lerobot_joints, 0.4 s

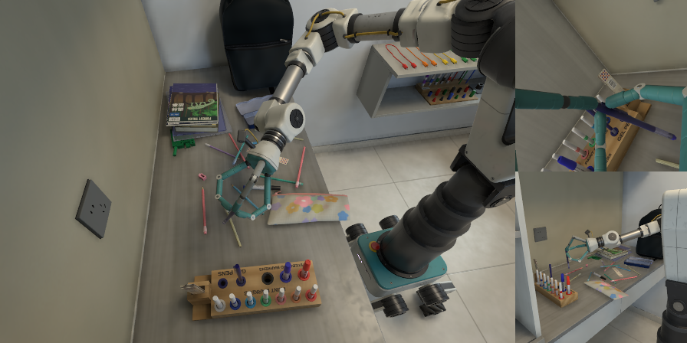R joints 62 58 -84 105 -78 -4 -57, 639 -23 188, 66 72 -22, 14 -40 -90, 12, tips 0 -11 166, 12 6 167, -11 5 167. Torso joints 308. Base. Camera 622 250 697, -12 -60 -79, -97 23 -3
{"j1.pos": 62.0, "j2.pos": 57.9, "j3.pos": -84.0, "j4.pos": 105.4, "j5.pos": -77.6, "j6.pos": -3.5, "j7.pos": -56.6, "grip.pos": 7, "thumb_x.pos": 0.0, "thumb_y.pos": -11.3, "thumb_z.pos": 166.3, "index_x.pos": 11.5, "index_y.pos": 6.3, "index_z.pos": 166.7, "middle_x.pos": -11.0, "middle_y.pos": 5.3, "middle_z.pos": 167.3, "t1.pos": 308.2, "forward.pos": 0.0, "left.pos": 0.0, "turn_left.pos": 0.0}

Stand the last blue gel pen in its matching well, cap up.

{"j1.pos": 57.9, "j2.pos": 42.4, "j3.pos": -89.8, "j4.pos": 101.2, "j5.pos": -58.1, "j6.pos": -31.1, "j7.pos": -57.9, "grip.pos": 5, "thumb_x.pos": 0.0, "thumb_y.pos": -11.0, "thumb_z.pos": 166.1, "index_x.pos": 9.9, "index_y.pos": 5.7, "index_z.pos": 166.0, "middle_x.pos": -8.4, "middle_y.pos": 4.9, "middle_z.pos": 166.6, "t1.pos": 308.0, "forward.pos": -0.1, "left.pos": 0.0, "turn_left.pos": 0.0}
